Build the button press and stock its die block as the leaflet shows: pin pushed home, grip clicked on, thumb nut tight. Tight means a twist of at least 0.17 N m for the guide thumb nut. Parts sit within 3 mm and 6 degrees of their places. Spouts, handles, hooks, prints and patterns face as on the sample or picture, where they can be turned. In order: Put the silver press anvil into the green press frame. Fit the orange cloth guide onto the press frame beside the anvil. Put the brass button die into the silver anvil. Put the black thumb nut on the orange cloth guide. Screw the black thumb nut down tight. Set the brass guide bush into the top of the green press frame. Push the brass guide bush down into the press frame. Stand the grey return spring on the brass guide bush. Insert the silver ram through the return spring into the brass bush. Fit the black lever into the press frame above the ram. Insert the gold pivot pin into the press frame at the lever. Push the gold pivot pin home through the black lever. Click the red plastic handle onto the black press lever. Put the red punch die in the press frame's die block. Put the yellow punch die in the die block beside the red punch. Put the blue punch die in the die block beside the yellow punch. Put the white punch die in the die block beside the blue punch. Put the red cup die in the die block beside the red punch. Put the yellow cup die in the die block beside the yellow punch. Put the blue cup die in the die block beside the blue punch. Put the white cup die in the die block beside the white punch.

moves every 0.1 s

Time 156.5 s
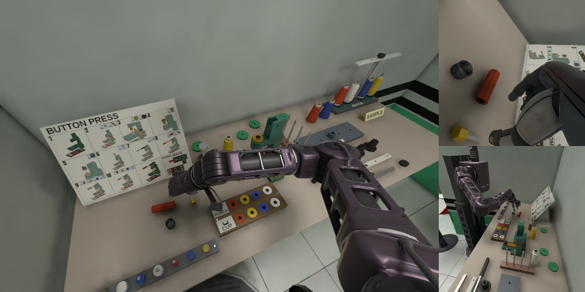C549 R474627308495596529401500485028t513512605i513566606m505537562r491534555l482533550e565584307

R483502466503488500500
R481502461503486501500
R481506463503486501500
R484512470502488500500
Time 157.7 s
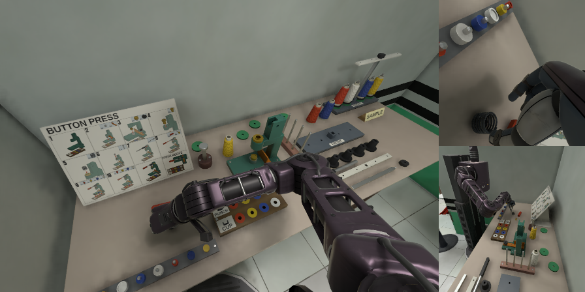C549 R464637291487594531408500461028t513512605i513566606m505537562r491534555l482533550e554593305

R498508502
R497513504
R496517505
R496518505
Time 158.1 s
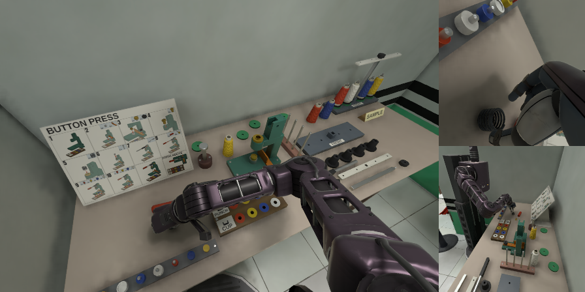C549 R463643293487594531408500461028t513512605i513566606m505537562r491534555l482533550e554595304

R496517505
R497513505
R498509503
R499505501
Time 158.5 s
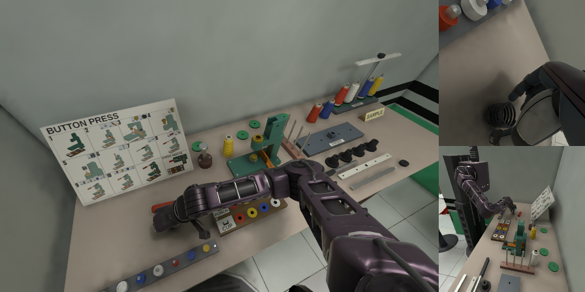C549 R462648294487594531408500461028t513512605i513566606m505537562r491534555l482533550e553596303

hold
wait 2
Rt500505500i500495500
hold
Rt500505500i500494500
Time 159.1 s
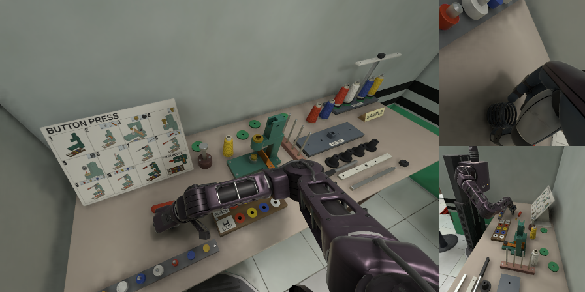C549 R462648294487594531408500461023t513515605i513563606m505537562r491534555l482533550e553597303

Rt500505500i500494500
Rt500505500i500494500
Rt500506500i500493500
Rt500503500
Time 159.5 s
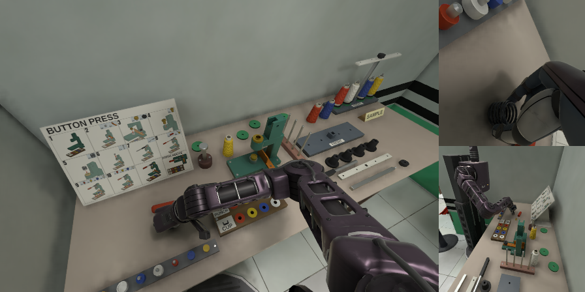C549 R462648294487594531408500461016t513519605i513558606m505537562r491534555l482533550e553597303

Rt500505498i500494498
Rt501510497i501490497m500500497r500500498l500500498
Rt501511497
R499499500t500511498r500500497
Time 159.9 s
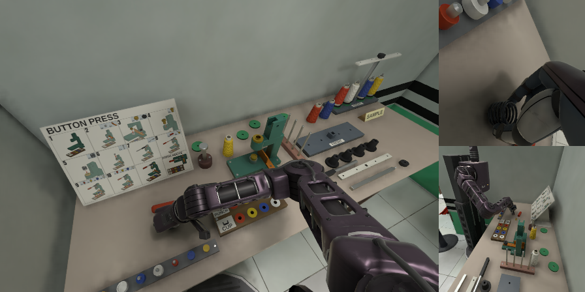C549 R462648294487594531408500461015t513520604i513556606m505537560r491534554l482533548e553597303

R500496500i501490497m500500497l501500498
R503492504500501500500r500500498
R508488509500502500500m500500497r500500498l501500498
R514484517500504500500
